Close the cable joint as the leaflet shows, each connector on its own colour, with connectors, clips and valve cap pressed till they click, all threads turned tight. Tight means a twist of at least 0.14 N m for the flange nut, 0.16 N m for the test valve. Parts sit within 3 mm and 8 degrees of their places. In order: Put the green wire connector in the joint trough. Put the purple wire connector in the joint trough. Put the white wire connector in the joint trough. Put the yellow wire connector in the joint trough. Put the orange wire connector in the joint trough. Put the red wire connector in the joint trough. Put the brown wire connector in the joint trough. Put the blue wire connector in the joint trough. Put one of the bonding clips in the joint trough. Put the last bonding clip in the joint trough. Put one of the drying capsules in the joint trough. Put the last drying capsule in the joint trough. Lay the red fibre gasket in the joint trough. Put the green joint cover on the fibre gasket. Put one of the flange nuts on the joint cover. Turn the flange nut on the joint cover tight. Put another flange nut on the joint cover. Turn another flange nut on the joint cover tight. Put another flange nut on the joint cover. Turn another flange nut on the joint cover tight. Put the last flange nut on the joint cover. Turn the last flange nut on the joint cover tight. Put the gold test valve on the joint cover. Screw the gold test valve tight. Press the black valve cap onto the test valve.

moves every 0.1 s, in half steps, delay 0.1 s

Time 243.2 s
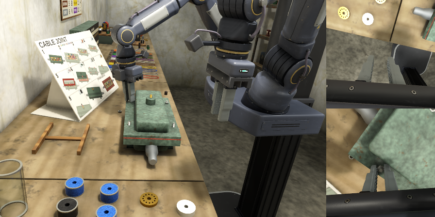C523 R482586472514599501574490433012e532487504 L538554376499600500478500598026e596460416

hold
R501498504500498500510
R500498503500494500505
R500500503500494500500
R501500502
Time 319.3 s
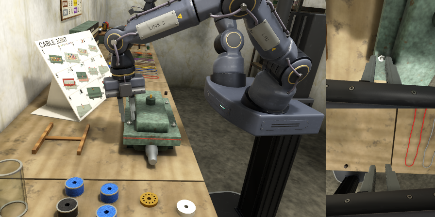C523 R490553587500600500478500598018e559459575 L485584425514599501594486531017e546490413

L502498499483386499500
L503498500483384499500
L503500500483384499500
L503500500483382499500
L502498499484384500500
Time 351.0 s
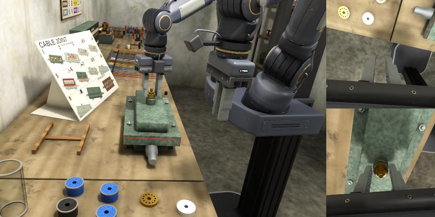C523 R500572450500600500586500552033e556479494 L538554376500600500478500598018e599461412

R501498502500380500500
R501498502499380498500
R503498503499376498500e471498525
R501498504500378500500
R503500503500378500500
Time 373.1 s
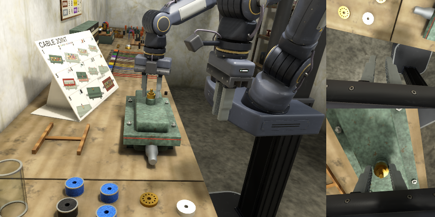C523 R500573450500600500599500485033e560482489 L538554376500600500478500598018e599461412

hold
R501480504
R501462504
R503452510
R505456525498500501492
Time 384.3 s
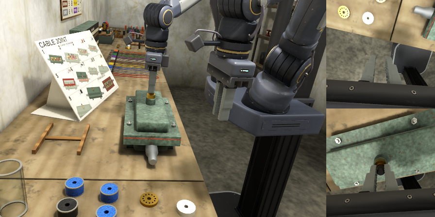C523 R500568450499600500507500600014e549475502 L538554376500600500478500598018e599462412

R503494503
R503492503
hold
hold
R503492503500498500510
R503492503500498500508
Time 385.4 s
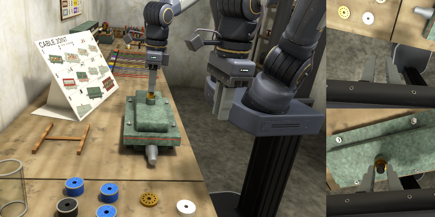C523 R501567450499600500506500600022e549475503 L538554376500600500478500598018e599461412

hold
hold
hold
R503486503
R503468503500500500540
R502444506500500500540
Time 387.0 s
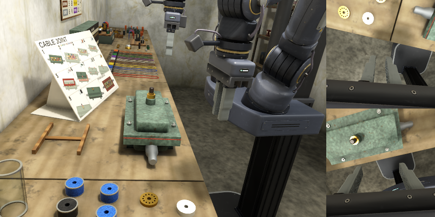C523 R513539470499600500507500600070e563457526 L538554376500600500478500598018e599462412

R502502506
hold
hold
hold
hold
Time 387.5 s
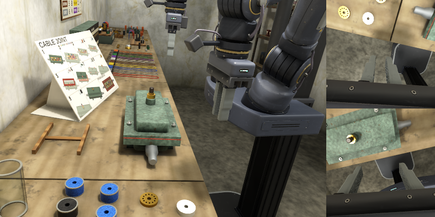C523 R514540471500600500507500600070e563457527 L538554376500600500478500598018e599462412

hold
hold
hold
hold
hold
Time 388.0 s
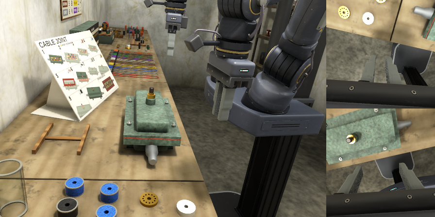C523 R514540471500600500507500600070e563457527 L538554376500600500478500598018e599462412

done
